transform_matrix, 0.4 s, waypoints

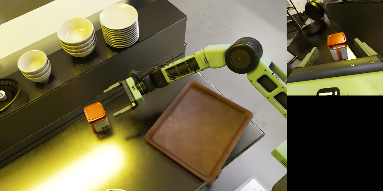R 821 337 1006, 19 96 -21, 98 -19 0, 110. Camera 258 512 1918, 47 -27 -84, -57 -82 -5
matrix: 0.041 0.981 0.188 0.821 0.204 -0.192 0.960 0.337 0.978 -0.001 -0.208 1.006; gripper: 0.110

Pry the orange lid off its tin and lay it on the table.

matrix: 0.011 0.980 0.200 0.835 0.059 -0.201 0.978 0.392 0.998 0.001 -0.060 0.962; gripper: 0.101
